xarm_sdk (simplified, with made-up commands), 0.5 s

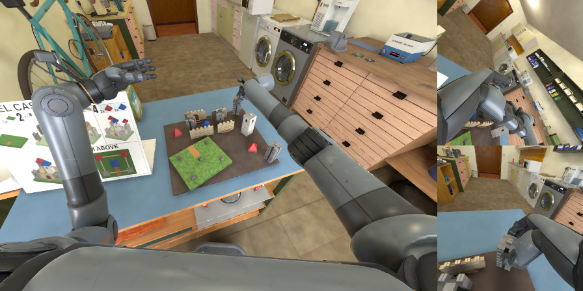R 828 -62 118, 9 45 -89, 98 -19 0, 33, tips 17 22 123, 26 72 125, 6 71 125, -13 40 61. L 549 240 394, 27 -96 3, -95 -26 15, 96, tips 17 13 122, 29 -106 123, 6 -107 125, -18 -107 121. Base. Head 3 52. Camera 126 5 591, 62 4 -78, 6 -100 0
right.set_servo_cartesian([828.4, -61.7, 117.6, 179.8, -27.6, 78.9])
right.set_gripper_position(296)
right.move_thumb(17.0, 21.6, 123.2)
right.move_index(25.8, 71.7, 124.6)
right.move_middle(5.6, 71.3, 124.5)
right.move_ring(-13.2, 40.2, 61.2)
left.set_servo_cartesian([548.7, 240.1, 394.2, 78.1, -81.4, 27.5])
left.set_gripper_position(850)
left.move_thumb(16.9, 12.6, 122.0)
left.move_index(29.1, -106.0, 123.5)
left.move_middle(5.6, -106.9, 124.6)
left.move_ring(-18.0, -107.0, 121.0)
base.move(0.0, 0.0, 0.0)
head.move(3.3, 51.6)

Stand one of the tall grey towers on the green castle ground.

right.set_servo_cartesian([782.3, -41.2, 174.8, 180.1, -28.0, 100.6])
right.set_gripper_position(164)
right.move_thumb(19.1, 43.4, 117.9)
right.move_index(24.8, 60.3, 122.2)
right.move_middle(5.6, 60.0, 121.2)
right.move_ring(-13.2, 41.2, 57.4)
left.set_servo_cartesian([548.2, 239.8, 394.5, 78.1, -81.4, 27.5])
